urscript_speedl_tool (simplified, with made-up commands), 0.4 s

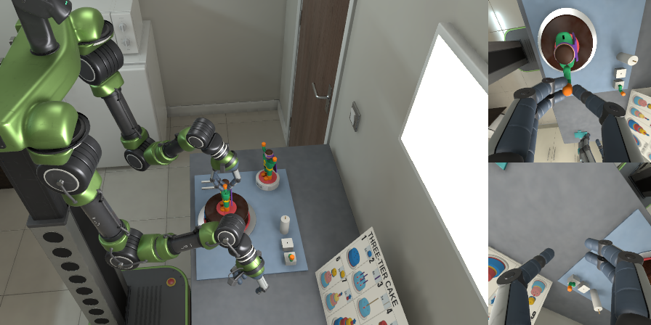R 13 1196 632, 0 100 1, -78 0 62, 45, tips 0 -32 146, 12 31 146, -12 31 146. L -67 1102 950, 0 100 -5, 99 -1 -14, 6, tips 0 11 146, 12 -12 147, -12 -12 147. Base. Camera 1370, 0 72 69, 100 0 0

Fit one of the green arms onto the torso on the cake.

right: speedl(in_tool([0.000, 0.000, 0.000, 0.00, 0.00, 0.00]), a=5)
right: rq_move(163)
right: set_thumb([0.000, 0.000, 0.000])
right: set_index([0.000, 0.000, 0.000])
right: set_middle([0.000, 0.000, 0.000])
left: speedl(in_tool([-0.001, 0.000, 0.021, 0.01, 0.01, -0.02]), a=5)
left: rq_move(255)
left: set_thumb([0.000, 0.000, 0.000])
left: set_index([0.000, 0.000, 0.000])
left: set_middle([0.000, 0.000, 0.000])
set_base([0.000, 0.000, 0.000])
